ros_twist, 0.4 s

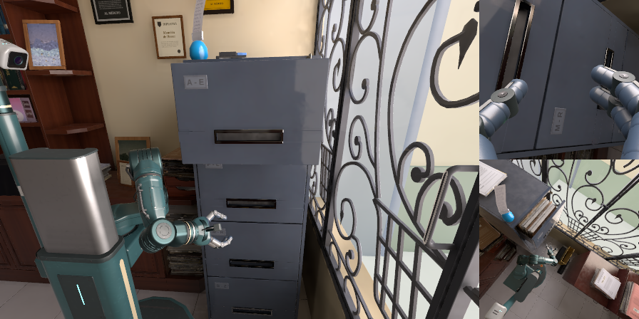R -25 -428 923, 69 -60 -40, -62 -22 -75, 49, tips 0 -32 122, 10 31 123, -10 31 123. Camera -601 -536 1357, 94 9 -33, 9 -100 -2

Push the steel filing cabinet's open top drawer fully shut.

twist: {linear: {x: -0.052, y: -0.010, z: 0.043}, angular: {x: -0.25, y: -0.04, z: 0.28}}
gripper: {position: 0.052}
thumb: {thumb_x: 0.000, thumb_y: 0.000, thumb_z: 0.000}
index: {index_x: 0.000, index_y: 0.000, index_z: 0.000}
middle: {middle_x: 0.000, middle_y: 0.000, middle_z: 0.000}
